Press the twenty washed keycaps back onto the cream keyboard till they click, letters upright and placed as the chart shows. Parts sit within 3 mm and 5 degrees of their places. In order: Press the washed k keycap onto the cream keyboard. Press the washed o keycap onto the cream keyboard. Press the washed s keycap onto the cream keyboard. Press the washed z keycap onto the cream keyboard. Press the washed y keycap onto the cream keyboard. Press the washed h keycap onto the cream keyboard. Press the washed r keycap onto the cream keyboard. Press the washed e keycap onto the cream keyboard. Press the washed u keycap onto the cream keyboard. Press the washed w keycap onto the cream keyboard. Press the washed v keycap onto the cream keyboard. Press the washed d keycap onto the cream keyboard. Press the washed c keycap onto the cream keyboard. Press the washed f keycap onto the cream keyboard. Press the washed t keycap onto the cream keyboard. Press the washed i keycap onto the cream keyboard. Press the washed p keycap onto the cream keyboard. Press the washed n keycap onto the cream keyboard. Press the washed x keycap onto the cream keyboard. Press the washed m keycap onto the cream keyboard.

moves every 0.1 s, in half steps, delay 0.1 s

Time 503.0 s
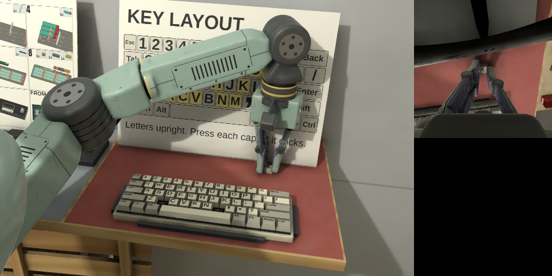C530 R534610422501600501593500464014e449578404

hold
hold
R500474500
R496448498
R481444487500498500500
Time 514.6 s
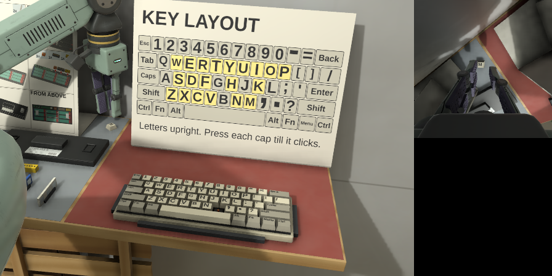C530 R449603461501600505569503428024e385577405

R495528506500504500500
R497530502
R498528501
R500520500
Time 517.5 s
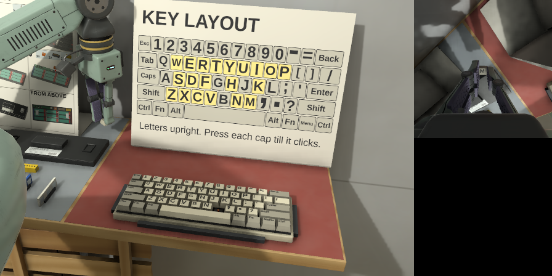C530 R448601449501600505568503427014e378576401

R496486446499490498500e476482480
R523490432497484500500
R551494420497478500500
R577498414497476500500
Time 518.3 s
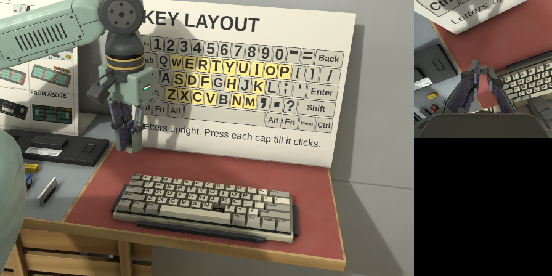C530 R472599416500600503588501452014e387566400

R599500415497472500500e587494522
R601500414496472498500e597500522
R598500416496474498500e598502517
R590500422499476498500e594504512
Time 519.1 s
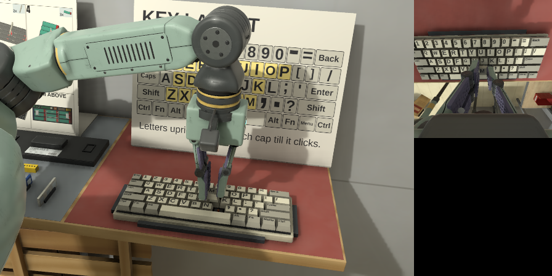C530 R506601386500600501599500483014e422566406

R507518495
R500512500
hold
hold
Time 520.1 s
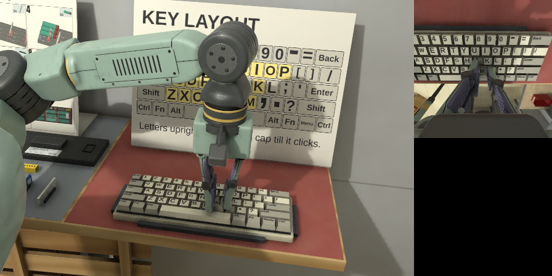C530 R507604386500600500599500484014e423568407

R500502500500500500510
R500500500500500500506
R500500500
hold
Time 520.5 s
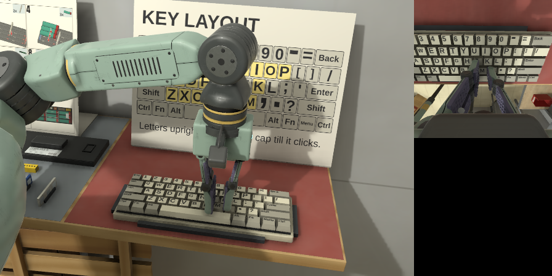C530 R507605386500600500599500484021e423568407

hold
R500496500
R500494500
R500494500
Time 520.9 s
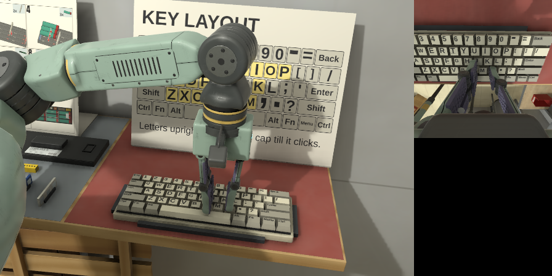C530 R507605386500600500599500484020e423568407

hold
hold
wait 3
R500500500500500500480
hold
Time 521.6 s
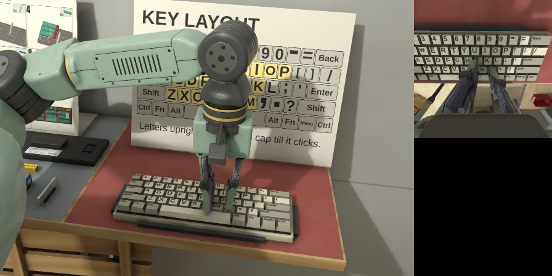C530 R507604386500600500599500484020e423568407

hold
hold
hold
hold
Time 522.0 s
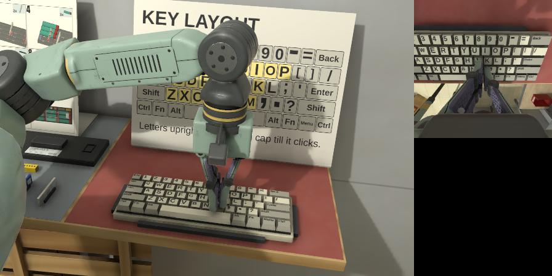C530 R507604386500600500599500484000e423568407

R500504500
R500512500
R500516500
R500516500
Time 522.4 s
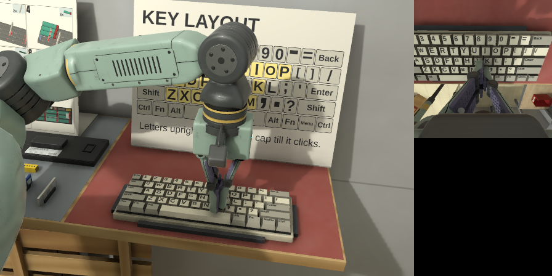C530 R507605386500600500599500484000e422569407

R500514500
hold
hold
R500494500500500500540
R499472498500500500540
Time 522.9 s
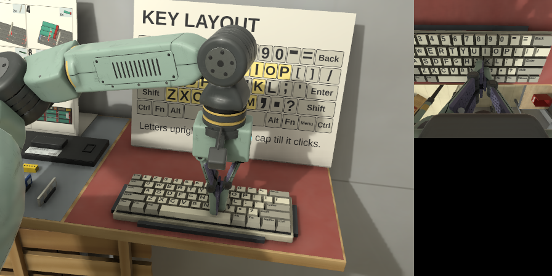C530 R507605386500600500599500484000e423569407

R497438485500500500540
R495420469500500500540
R495446465500500500540
R495482469500500500540
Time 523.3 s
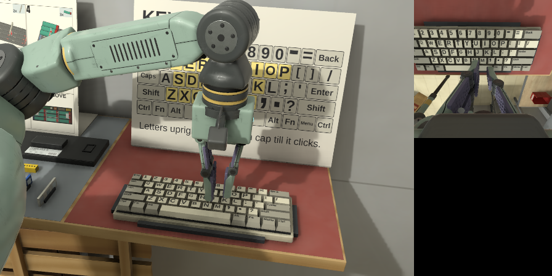C530 R506593382500600500599500484023e424562404

R497500482500500500540
R500500493500500500540
R500500500500500500540
R501500502500500500540
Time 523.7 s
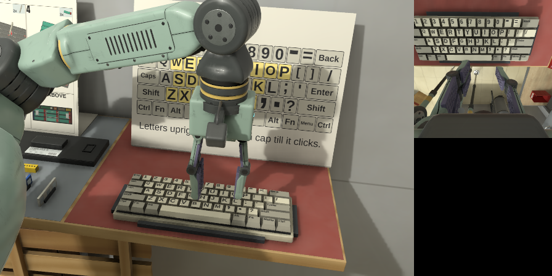C530 R506592378500600500599500484059e424562403

R500500500500500500540
R500500500500500500540
R500500500500500500539
hold
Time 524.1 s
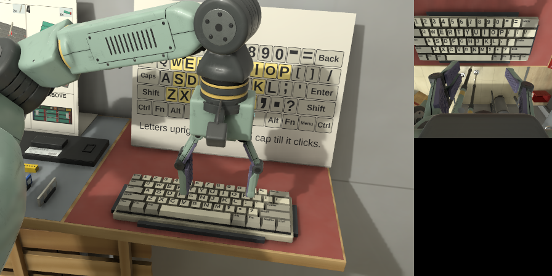C530 R506592378500600500599500484094e424562403

hold
hold
hold
hold
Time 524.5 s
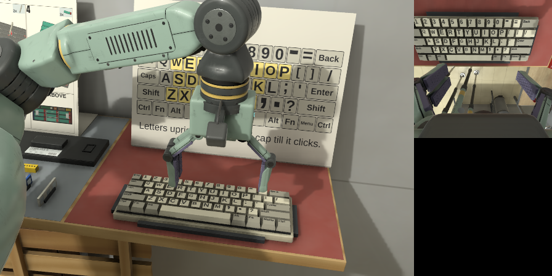C530 R506592378500600500599500484120e424562403

hold
hold
hold
hold
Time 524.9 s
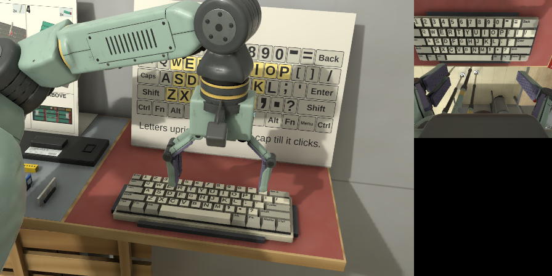C530 R506592378500600500599500484120e424562403

hold
hold
hold
hold
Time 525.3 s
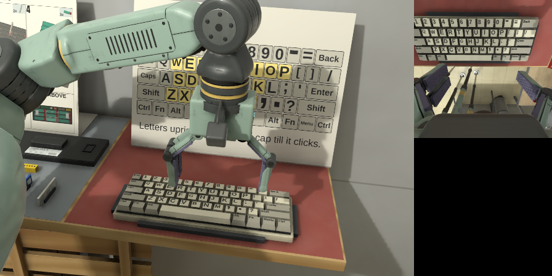C530 R506592378500600500599500484120e424562403

done
